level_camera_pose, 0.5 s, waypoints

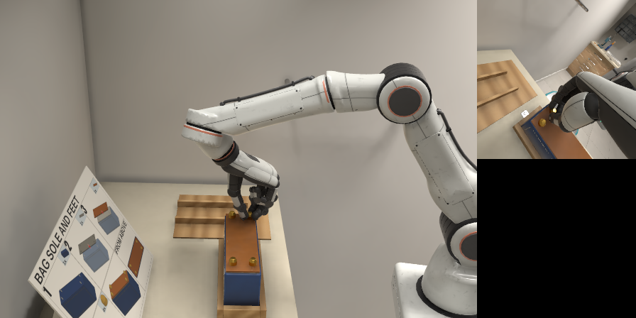R 54 722 1157, -1 100 1, 91 0 42, 5, tips 20 53 176, 34 81 178, 9 78 177, -14 57 85, -30 57 77. Base. Camera 862, 2 45 89, 100 -4 0
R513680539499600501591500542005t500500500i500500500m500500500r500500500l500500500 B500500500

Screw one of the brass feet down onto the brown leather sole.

R514680539499600501524500597013t500497500i500504500m500504500r500500501l500499501
